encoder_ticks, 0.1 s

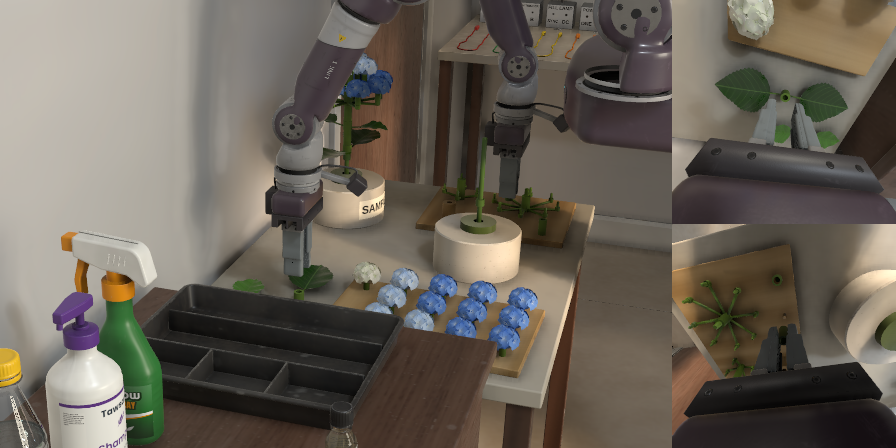R joints -11 37 50 114 0 -20 11, 251 -151 808, -1 0 -100, -1 100 0, 13. L joints 5 58 38 57 0 27 -4, 506 224 782, 0 0 -100, -1 100 0, 24. Torso joints 773. Base. Camera 1 1646 1446, 28 -89 -37, -95 -31 2
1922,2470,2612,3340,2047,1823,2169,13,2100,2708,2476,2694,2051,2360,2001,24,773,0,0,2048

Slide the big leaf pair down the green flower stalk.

1942,2405,2572,3383,2048,1888,2149,0,2100,2721,2476,2686,2051,2354,2000,24,773,0,0,2048
